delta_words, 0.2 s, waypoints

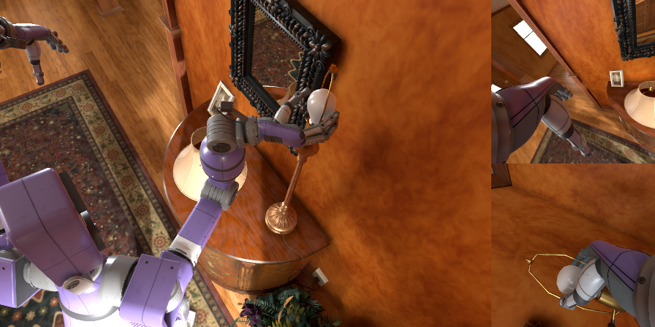R 173 540 459, 75 -26 60, 63 0 -78, 68, tips 15 5 124, 21 88 126, 4 88 125, -12 89 122. L -475 611 638, 0 100 0, -20 0 -98, 96, tips 15 12 123, 21 -106 124, 4 -106 125, -13 -107 122. Camera 1246, 3 87 50, 100 -3 0

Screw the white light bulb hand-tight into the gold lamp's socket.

R right 2 ccw 8 open 1t500500500i500500500m500500500r500501500 L right 0
